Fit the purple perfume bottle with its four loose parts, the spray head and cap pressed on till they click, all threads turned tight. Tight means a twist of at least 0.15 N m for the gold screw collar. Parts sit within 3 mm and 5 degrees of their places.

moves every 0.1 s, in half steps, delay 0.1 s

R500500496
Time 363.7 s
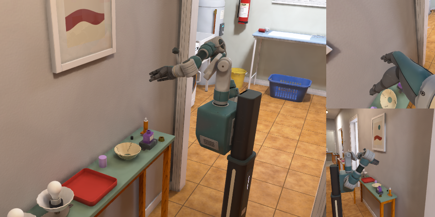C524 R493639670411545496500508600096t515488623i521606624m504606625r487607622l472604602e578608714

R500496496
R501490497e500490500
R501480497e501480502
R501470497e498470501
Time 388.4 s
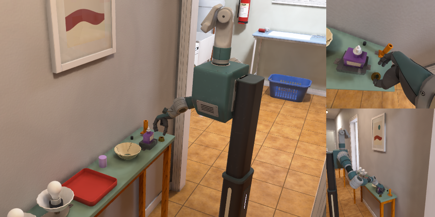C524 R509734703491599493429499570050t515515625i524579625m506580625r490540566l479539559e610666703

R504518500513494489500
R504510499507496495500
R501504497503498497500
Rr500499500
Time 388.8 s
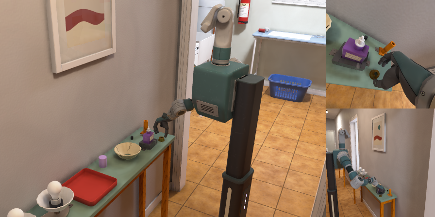C524 R510737704499600500426499567051t515514625i524580625m506580625r490541566l479539559e608667703

hold
hold
R501510497t500505500i500495500m500495500
R501522497
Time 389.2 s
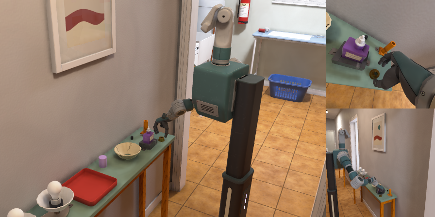C524 R510737704499600500426499567051t515514625i524580625m506580625r490540566l479539559e607668703

R501526497t500501500i500499500m500499500
R501522497500502500500t500505499i500498500m500498500r500500499
R501516497t500501500i500499500r500501500
R501508497t500505500i500497500m500497500r500500499
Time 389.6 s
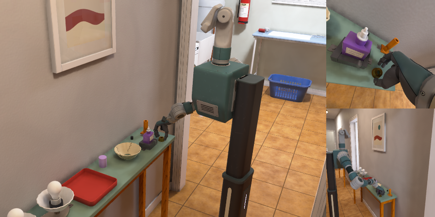C524 R510743704500600500426500568041t515519624i524576625m506576625r490540566l479539559e607670701

R499502498500500500500t500499500i500499500m500499500r500500501
R499500498
Ri500501500m500501500
hold
Rt500503500i500497500m500497500
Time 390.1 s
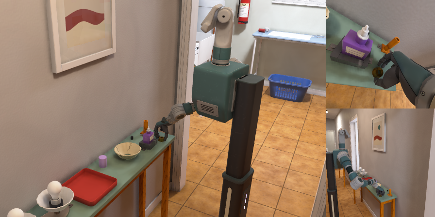C524 R510744704500600500426500568040t515519624i524574625m506575625r490540567l479539559e607670701

Rt500505500i500495500m500495500
R501498497500498500500r500500499
Rt500504500i500495500m500495500
R501500497500500500500t500503500i500495500m500495500
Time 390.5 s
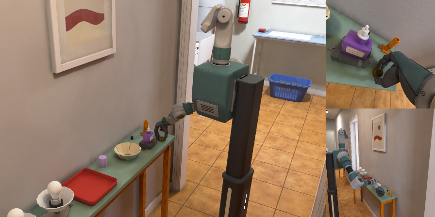C524 R510743704500600500426500567031t515523624i524570625m506570625r490540566l479539559e607670701

Rt500504500i500495500m500495500
Rt500499500i500495500m500501500
Rt500503499i499499499m500499499
Rt501511498i499497499m500496499r500501498l500500498
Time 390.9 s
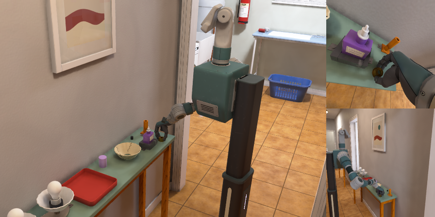C524 R510744704500600500426500567028t515523625i524565626m506567625r490540566l479539559e607670701

Rt502517496i499495498m500493498r500500497
R499496498500498500500t501512498i499495499m500495499r500500497l501500497
R501486497500492500500i499494499m500493498r500500497
R502476495500484500500t501512497r500500497l501501498
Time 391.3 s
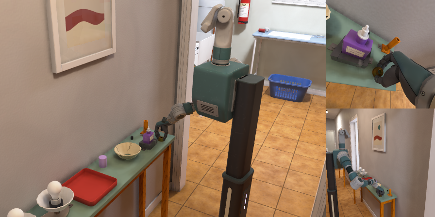C524 R510743704500600499424500565025t515526624i524566625m506567625r490540562l479539556e607669702

R504472494500474500500i499493498r500500497l500500498
R505474492500466500500t501513497r500500497l500500498
R505476490500464500500l500500498
R501476487501462502500r500501497l500501498
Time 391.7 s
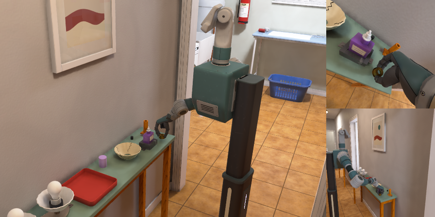C524 R511738703500600499413500550025t515526624i524565625m506566625r490540559l479540554e609664705

R499478487501462502500t501514496l500501498
R499478487500464500500m499493497
R499478485500464500500t501515496r499501499l500501499
R499478485500462500500i499493498m500492497l500501499e493460522
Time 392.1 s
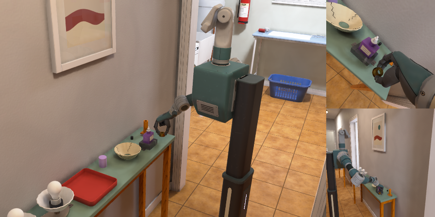C524 R511733701500600500403500524024t515526624i524566625m506566625r490541557l479541552e611658708

R499480485500462500500r500501499
R499480485500462500500t501516496i499492498r500502499
R497480482500462500500
R496480484500462500500
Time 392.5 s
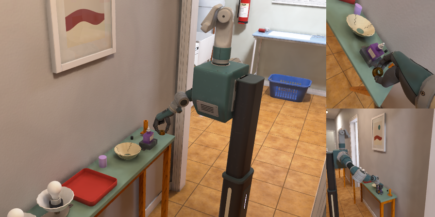C524 R510729698500600500400500496024t515526624i524565625m506566625r490543556l478542551e609650712

R496480484500462500500
R495480482500464500500
R495480481500464500500
R494482483500462500500
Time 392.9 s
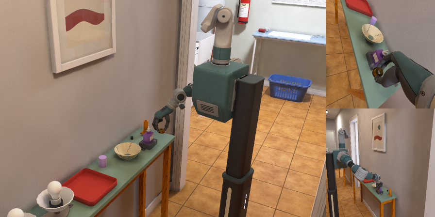C524 R509725695500600500405500469024t515526624i524565625m506566625r490543556l478542551e606645715

R494482483500462500500
R493480481500462500500
R493480481500462500500
R493482481500462500500
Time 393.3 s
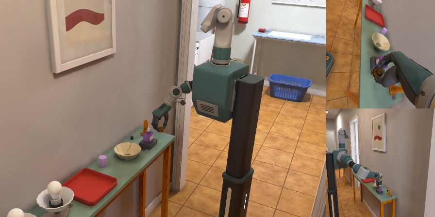C524 R508721692500600500417500444024t515526624i524565625m506566625r490543556l478542551e602644716

R491482482500462500500
R492482484500462500500e469498503
R491482482500462500500
R489482483500462500500
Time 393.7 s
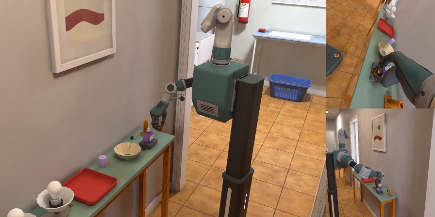C524 R506718689500600500436500423024t515526624i524565625m506566625r490543556l478542551e596644717

R489482483500462500500
R490484485500464500500
R488484485500464500500
R487484483500462500500
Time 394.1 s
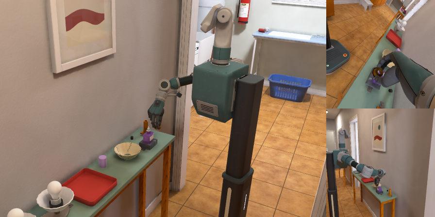C524 R503714686501600499460500408024t515526624i524565625m506566625r490543556l478542551e588645717

R486484486500462500500
R484486487500464500500e454494496
R482486487500464500500
R481486490500464500500
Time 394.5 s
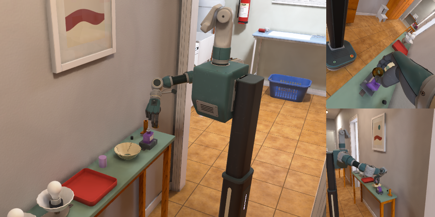C524 R500711683500600499487499401024t515526624i524565625m506566625r490543556l478542551e578645716

R481490494502462499500
R480492497502462499500
R481496501500466500500
R484500504500470500500
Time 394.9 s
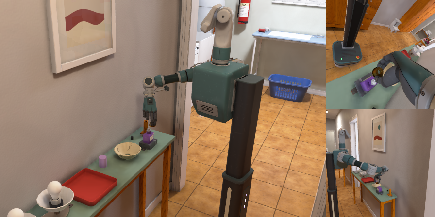C524 R496709682501600499515499401024t515526624i524565625m506566625r490543556l478542551e567645713

R489500504501478502500
R494500502503486501500
R497500499
hold
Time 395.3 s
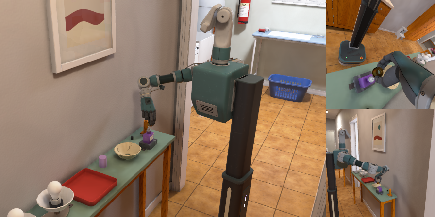C524 R493709684500600500529500404024t515526624i524565625m506566625r490543556l478542551e561645711

R501500497500500500500
hold
R499500498
R493506509
R486514518
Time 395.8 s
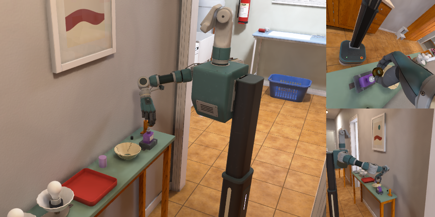C524 R493710684500600500529500404024t515526624i524565625m506566625r490543556l478542551e560645711

R489526515
R494534507e486510490
R500534500e490510491
R499528498e493508492
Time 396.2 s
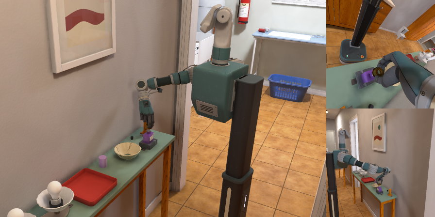C524 R491716688501600500529500404024t515526624i524565625m506566625r490543556l478542551e557646709

R500524496
R500520496
R501514497
R501508497
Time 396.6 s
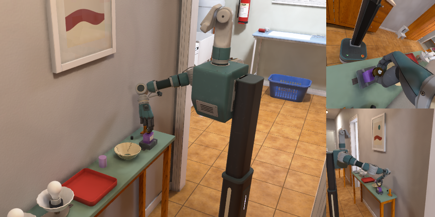C524 R491721687500600500529500404024t515526624i524565625m506566625r490543556l478542551e556649707

hold
R501500497
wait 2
R501500497500516500500
R499500498500536500500
